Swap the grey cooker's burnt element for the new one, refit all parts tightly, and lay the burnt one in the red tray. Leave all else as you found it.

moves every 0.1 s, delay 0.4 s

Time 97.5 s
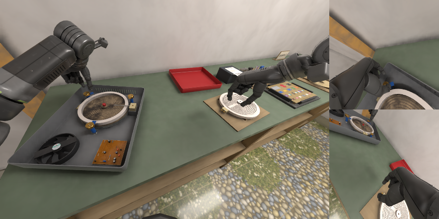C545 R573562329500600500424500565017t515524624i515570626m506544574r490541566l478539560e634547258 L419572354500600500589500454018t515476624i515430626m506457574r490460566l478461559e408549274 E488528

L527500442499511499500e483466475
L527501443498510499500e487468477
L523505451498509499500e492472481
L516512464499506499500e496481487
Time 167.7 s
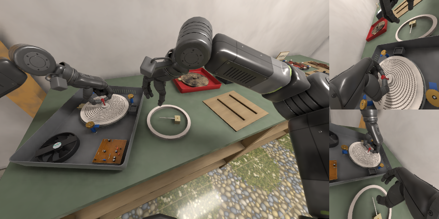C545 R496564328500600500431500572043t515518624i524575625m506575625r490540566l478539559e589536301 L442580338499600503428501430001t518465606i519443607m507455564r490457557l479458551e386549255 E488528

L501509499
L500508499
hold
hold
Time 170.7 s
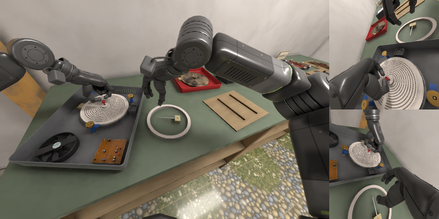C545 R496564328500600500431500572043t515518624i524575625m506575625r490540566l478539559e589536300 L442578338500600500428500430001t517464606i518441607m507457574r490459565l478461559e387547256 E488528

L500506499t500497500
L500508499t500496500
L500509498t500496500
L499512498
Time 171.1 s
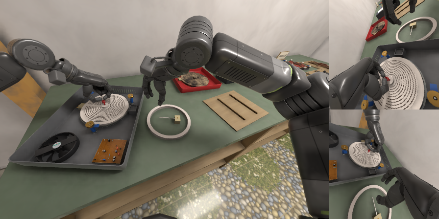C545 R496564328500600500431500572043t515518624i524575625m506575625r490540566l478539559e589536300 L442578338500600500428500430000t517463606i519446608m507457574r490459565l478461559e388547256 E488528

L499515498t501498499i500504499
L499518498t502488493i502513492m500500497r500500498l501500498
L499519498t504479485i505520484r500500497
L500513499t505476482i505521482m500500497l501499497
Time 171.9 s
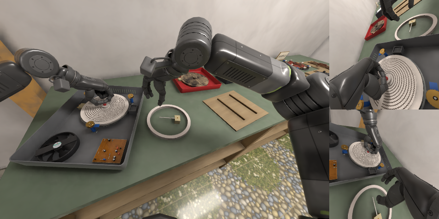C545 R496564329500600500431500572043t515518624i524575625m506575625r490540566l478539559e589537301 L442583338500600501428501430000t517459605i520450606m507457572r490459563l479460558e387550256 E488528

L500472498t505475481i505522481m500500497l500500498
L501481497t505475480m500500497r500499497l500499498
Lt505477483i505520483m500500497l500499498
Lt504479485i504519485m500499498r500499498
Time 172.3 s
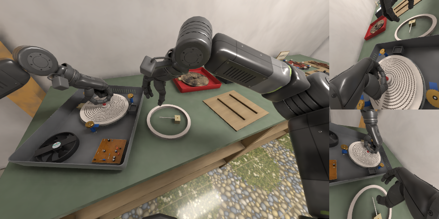C545 R496564328500600500431500572043t515518624i524575625m506575625r490540566l478539559e589536300 L442581337500600500428500430000t517459606i520450607m507457568r490460560l479460555e387549255 E488528

L500500500t504479484r500499499
Lt504479485i504518485r500499500
Lt504482487i504516487m500499499r500499499l500499499
Lt503485489i503514489m500499497r500499498l500499498
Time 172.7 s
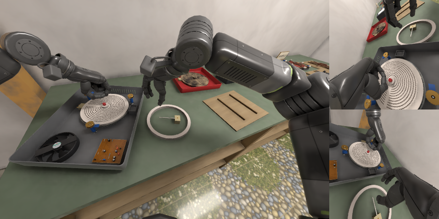C545 R496564328500600500431500572043t515518624i524575625m506575625r490540566l478539559e589536301 L442575337500600500428500430000t517459606i520450607m507457564r490458557l478459552e387546256 E488528

Lt503488491i503511492
Lt502490492i502508493m500499497r500499498l500499498
Lt502493494i502504496
Lt502496498i501501501m500501500r499499498
Lt501507509i498486515m499506514r499500500
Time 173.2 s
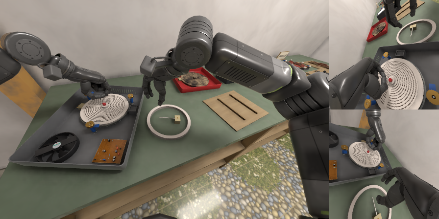C545 R496564328500600500431500572043t515518624i524575625m506575625r490540566l478539559e589536300 L442575337500600500428500430000t517459606i519450607m507455563r490457556l478458551e388546256 E488528

Lt498532520i499461522m498489550r500501501l501502502
Lt496550516i503450513m499458562r501504506l502504504
Lt498545506i505460499m500442546r500503508l501503508
Lt499525498i504481495m501450516l500501506
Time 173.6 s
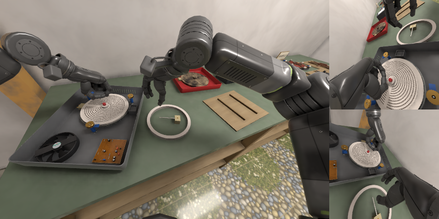C545 R496564328500600500431500572043t515518624i524575625m506575625r490540566l478539559e589536300 L442575337500600500428500430000t518459605i521449607m507454560r490456554l477457549e388546256 E488528

Lt500510498r500500504l500500504
Li500499499m501488499
Lt500501500r500500502l501500502
Lr500500502
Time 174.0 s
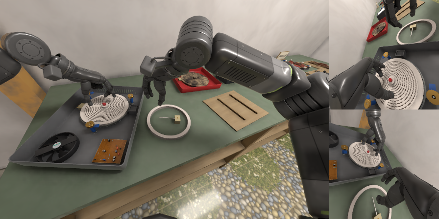C545 R496564328500600500431500572043t515518624i524575625m506575625r490540566l478539559e589536300 L442575337500600500428500430079t515504625i523399626m505421624r490460559l479461553e388546256 E488528

R504499499 L502497499500499500500t500492502i500501500m500503500r500500503l500500502
R521499499500499500500 L511490501500494500500t500487502i500507500m500509500
R541498500 L524482504499487500500t500486501i500509499m500512500
R559498501500498500500 L543484508498477501500t500489500i501507499m500512500
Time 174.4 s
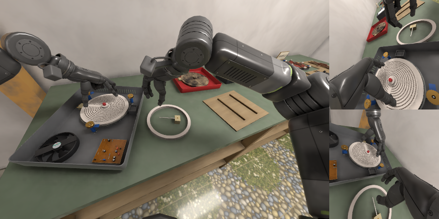C545 R496564328500600500431500572043t515518624i524575625m506575625r490540566l478539559e589536300 L442575337500600500428500430096t515513623i524397625m506395625r490460563l478461557e388546256 E488528

R567498500500498500500e552511468 L557492511498469501500i501508499m500512500e532476527
R570498500500498500500e552510463 L564499512498465501500i500512500m500512500e542475531
R570497500500498500500e548511460 L564498512498463500500t500498498i500512500m500512500e553474533
R569498500500497500500e542513459 L563499512498463500500t500492500i500512500m500512500
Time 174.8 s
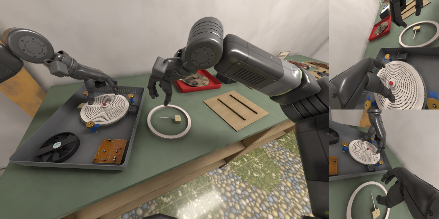C545 R504563328500600500430500571042t515518624i524575625m506575625r490540566l478539559e596538298 L446572338500600499434500425084t515503624i523406626m506403625r490460566l478461560e390543258 E488528

R569498500e537512458 L563499513498463500500t500487500i500512500m500512500
R568498499500498499500e531510459 L562501512498463500500t500488500i500512500m500512500
R567497500500498499500e525508462 L560503511498465500500t500489500i500505500m500505500
R559497499500497499500 L546511508499473501500t500490500i500505500m500505500
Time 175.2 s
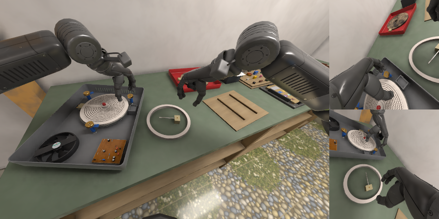C545 R531563329500600500428500569042t515518624i524575625m506575625r490540566l478539559e616542284 L469570343500600495474495403063t515496624i524418625m506418625r490460566l478461560e405533269 E488528

R548499499 L530524505499482501500t500490500
R527498500 L513531502500491500500t501490498i499508499m500507498r500500499l501500499
R508498500 L503530500500497499500t500499500i500501500m500501500r499500500l501500500e504525506
L498519499t500497500i500502500m500502500r499500500e499520505
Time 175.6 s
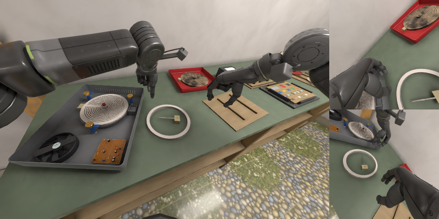C545 R559563329500600501426499567042t515518624i524575625m506575625r490540566l478539559e630547266 L494571349503600493525492403035t515482624i524432625m506432625r490460566l478461560e435527280 E488528

R498498499500500500500 L499507499t501483495i499507497m499507497r500500498l500500498
R500498498 Lt499500500i500499500m500499500r501500500l500501500
Lr500500501l500500501
Lt499509503i501494502l500500501
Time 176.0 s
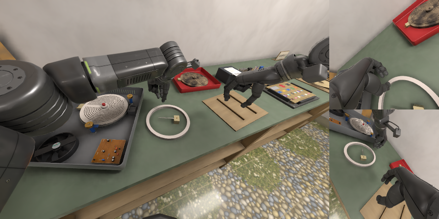C545 R572563330500600500425500566042t515518624i524575625m506575625r490540566l478539559e633548260 L502582351503600492541491409019t516471624i523437625m506437624r490460566l479461559e446533283 E488528

Lm500498501
L498499499
R497499499 L497499498
L497499498
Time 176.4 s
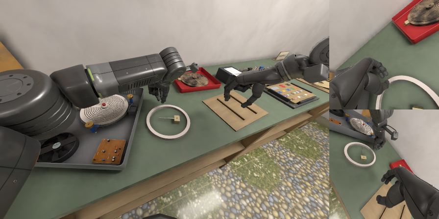C545 R572563330500600500425500566042t515518624i524575625m506575625r490540566l478539559e633548260 L503584351503600492541491409016t515468623i523437625m506437624r490460566l479461559e446536284 E488528

R497499499
hold
hold
hold
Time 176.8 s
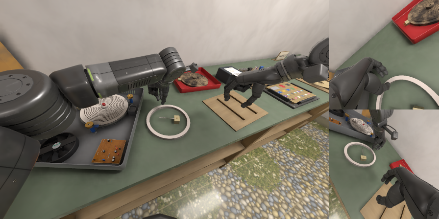C545 R572563330500600500425500566042t515518624i524575625m506575625r490540566l478539559e633548260 L502584351503600492541491409022t515471625i524435625m506435625r490460566l478461560e446536284 E488528

Rt500499500i500502500m500499499
Rt499492501i498510501m499488493
Rt499482501i495521501m499475477
Rt500475499i493524499m500472459
Rt501478498i494519497m501482462
Rm501494478
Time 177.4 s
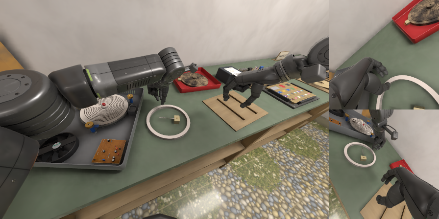C545 R571563330500600500425500566043t515517624i524576625m506574625r490540566l478539559e633548260 L502584351503600492540491409022t515471625i524435625m506435625r490460566l478461560e446536284 E488528

Rt500495499m501499490
Rm500500495
hold
L499504499
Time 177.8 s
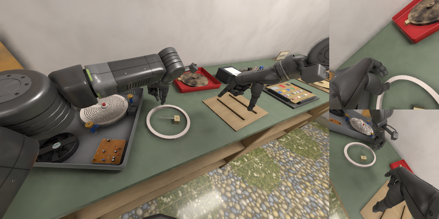C545 R571563330500600500425500566068t515490624i516604625m506543582r490540566l478539559e633548260 L502584351503600492540491409022t515471625i524435625m506435625r490460566l478461560e446536284 E488528

L499512498
L499519498
L500520499
L500515499
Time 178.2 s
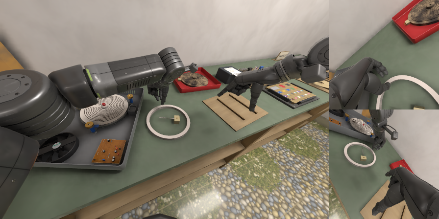C545 R571563330500600500425500566072t515488623i516605624m506543575r490540566l478539559e633548260 L502584351503600492540491409022t515471625i524435625m506435625r490460566l478461560e446536284 E488528

L499507498
L499500498
hold
hold
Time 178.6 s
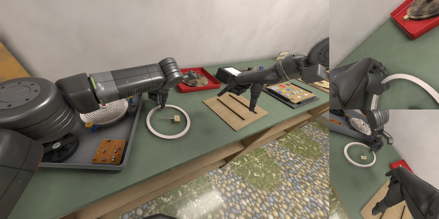C545 R571563330500600500425500566072t515488623i516605624m506543575r490540566l478539559e633548260 L502591350503600492541491409022t515471625i524435625m506435625r490460566l478461560e445540284 E488528

hold
Lt500498500i500501500
Lt500493500i500505500m500505500
hold
Lt500494500i500506500m500505500
Lt500494500i500506500m500505500
Lt500499500i500502500m500505500
